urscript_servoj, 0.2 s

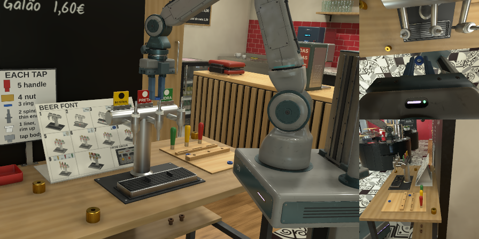R joints 32 13 -2 111 0 57 26, 418 -238 354, -1 0 -100, -86 -50 1, 24. Torso joints 565. Base. Camera 531 971 581, -15 -96 -24, -99 14 6
servoj([0.5547, 0.2195, -0.0346, 1.9321, 0.0053, 1.0024, 0.4526])
rq_move(200)
set_torso([0.565])
set_base([0.000, 0.000, 0.0000])

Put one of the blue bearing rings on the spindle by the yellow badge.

servoj([0.5482, 0.3147, -0.0103, 1.7883, 0.0041, 1.0481, 0.4836])
rq_move(255)
set_base([0.000, 0.000, -0.0003])
